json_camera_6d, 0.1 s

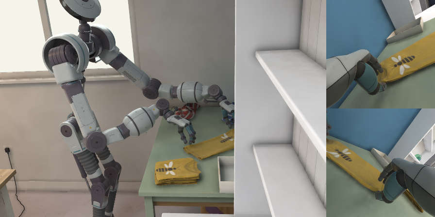R 146 185 1916, 30 95 8, 59 -11 -80, 36, tips 21 30 153, 30 86 155, 6 87 154. L 436 107 2069, 24 97 10, -53 4 84, 36, tips 21 -30 153, 30 -86 155, 6 -86 154. Base. Camera 1685, -7 -93 -35
{"right": {"position": [0.146, 0.185, 1.916], "rotation": [0.751, -0.286, 0.596, 0.591, -0.113, -0.799], "gripper": 0.036, "thumb": [0.021, 0.030, 0.153], "index": [0.030, 0.086, 0.155], "middle": [0.006, 0.087, 0.154]}, "left": {"position": [0.436, 0.107, 2.069], "rotation": [-0.812, 0.253, -0.526, -0.533, 0.045, 0.845], "gripper": 0.036, "thumb": [0.021, -0.030, 0.153], "index": [0.030, -0.086, 0.155], "middle": [0.006, -0.086, 0.154]}, "base": [0.000, 0.000, 0.000]}

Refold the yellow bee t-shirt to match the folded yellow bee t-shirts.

{"right": {"position": [0.147, 0.151, 1.908], "rotation": [0.700, -0.297, 0.649, 0.650, -0.111, -0.752], "gripper": 0.046, "thumb": [0.021, 0.025, 0.153], "index": [0.030, 0.091, 0.155], "middle": [0.006, 0.091, 0.154]}, "left": {"position": [0.428, 0.078, 2.056], "rotation": [-0.780, 0.265, -0.568, -0.582, 0.031, 0.813], "gripper": 0.046, "thumb": [0.021, -0.025, 0.153], "index": [0.030, -0.091, 0.155], "middle": [0.006, -0.091, 0.154]}, "base": [0.000, 0.000, 0.000]}
